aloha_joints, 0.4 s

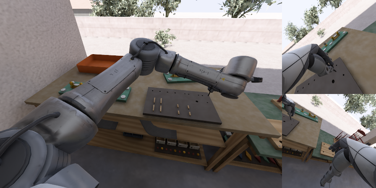R joints 16 137 -14 127 110 -37 35, 502 -453 253, 0 0 -100, 100 0 0, 104, tips 9 -10 133, 25 112 135, 7 113 135, -11 113 131. L joints 97 24 -89 86 54 -86 106, 751 -54 114, 15 6 -99, -93 -32 -16, 0, tips 17 -42 134, 26 -59 136, 7 -58 135, -11 -47 61. Torso joints 569. Base. Head 29 39. Camera 130 39 479, 68 39 -63, 49 -87 0
[1.699, 0.419, -1.548, 1.502, 0.951, -1.500, 1.846, 0.00, 0.017, -0.042, 0.134, 0.026, -0.059, 0.136, 0.007, -0.058, 0.135, -0.011, -0.047, 0.061, 0.280, 2.385, -0.240, 2.215, 1.926, -0.639, 0.611, 1.00, 0.009, -0.010, 0.133, 0.025, 0.112, 0.135, 0.007, 0.113, 0.135, -0.011, 0.113, 0.131, 0.569, 0.000, 0.000, 0.000, 0.513, 0.674]

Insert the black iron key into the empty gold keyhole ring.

[1.686, 0.669, -1.534, 1.781, 0.954, -1.508, 1.851, 0.00, 0.016, -0.052, 0.131, 0.025, -0.054, 0.134, 0.007, -0.055, 0.134, -0.011, -0.046, 0.061, 0.277, 2.385, -0.243, 2.216, 1.921, -0.635, 0.614, 1.00, 0.009, -0.010, 0.133, 0.025, 0.112, 0.135, 0.007, 0.113, 0.135, -0.011, 0.113, 0.131, 0.570, 0.000, 0.000, 0.000, 0.511, 0.675]
